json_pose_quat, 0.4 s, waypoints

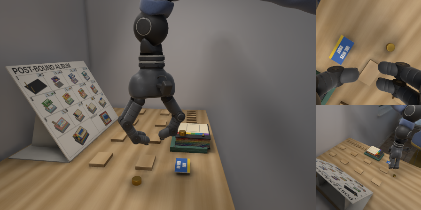R 598 -71 86, 0 0 -100, 64 77 -1, 29, tips 0 -27 159, 15 25 160, -15 24 160. Base. Camera 347 365 295, 46 -85 -23, -88 -48 -1
{"arm": {"position": [0.598, -0.071, 0.086], "rotation": [0.001, -0.343, -0.939, 0.003], "gripper": 0.029, "thumb": [0.000, -0.027, 0.159], "index": [0.015, 0.025, 0.160], "middle": [-0.015, 0.024, 0.160]}, "base": [0.000, 0.000, 0.000]}

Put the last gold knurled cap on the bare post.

{"arm": {"position": [0.605, -0.017, 0.053], "rotation": [0.002, -0.227, -0.974, 0.004], "thumb": [0.000, -0.026, 0.158], "middle": [-0.015, 0.025, 0.160]}}
